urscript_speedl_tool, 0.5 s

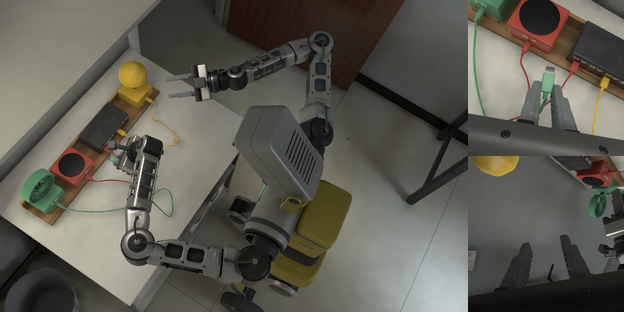R -51 1234 777, -97 23 -10, 20 49 -85, 40. L -209 1381 582, -53 84 14, 26 0 97, 15. Base. Camera 1516, 11 91 41, 99 -12 0

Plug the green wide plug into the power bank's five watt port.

speedl(in_tool([0.001, -0.001, -0.001, 0.00, 0.00, 0.00]), a=5) # right
rq_move(163) # right
speedl(in_tool([0.000, 0.003, 0.000, -0.01, 0.00, 0.01]), a=5) # left
rq_move(255) # left
set_base([0.000, 0.000, -0.460])
